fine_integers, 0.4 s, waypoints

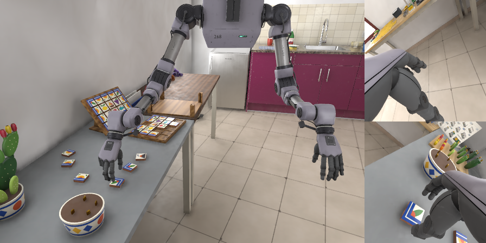R 577 -477 58, 0 0 -100, 99 -13 0, 65, tips 15 7 124, 24 87 125, 5 87 125, -11 40 66, -27 38 59. L 518 346 83, 0 0 -100, -100 0 0, 96, tips 15 12 123, 26 -105 124, 5 -106 125, -16 -106 122, -40 -102 103. Base. Camera 1403 -101 676, -90 -10 -41, -10 99 -2
57674,-47724,5783,23563,20761,-56,6511,1510,710,12402,2417,8724,12549,500,8718,12502,-1129,3991,6579,-2708,3774,5916,51766,34625,8336,-22227,22197,-16,9600,1502,1198,12309,2592,-10543,12444,500,-10619,12530,-1612,-10633,12168,-3972,-10202,10319,0,0,0

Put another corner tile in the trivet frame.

57686,-47835,1743,23490,20705,45,5406,1515,1345,12402,2305,8099,12549,500,8042,12504,-1152,4020,6552,-2713,3771,5924,51770,34637,8347,-22224,22194,-19,9600,1500,1194,12310,2592,-10540,12445,500,-10616,12531,-1612,-10633,12168,-3972,-10201,10319,17,-8,0
